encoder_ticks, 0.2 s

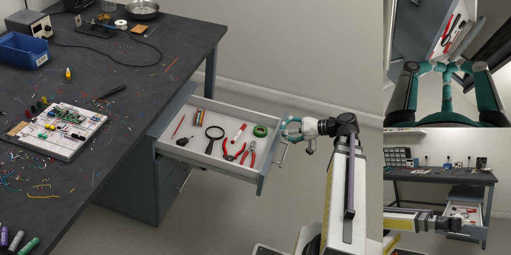R joints 86 30 26 64 -86 -89, 308 -497 135, 90 -1 -44, 44 2 90, 1, tips 0 -10 133, 7 3 134, -7 4 133. Torso joints 254. Camera 203 690 1106, 28 -71 -65, -92 -39 2
3022,30,26,2773,1074,1032,1,0,-10,133,7,3,134,-7,4,133,254

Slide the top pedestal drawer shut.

3037,30,26,2696,1060,1037,0,0,-5,133,4,2,132,-4,2,132,254
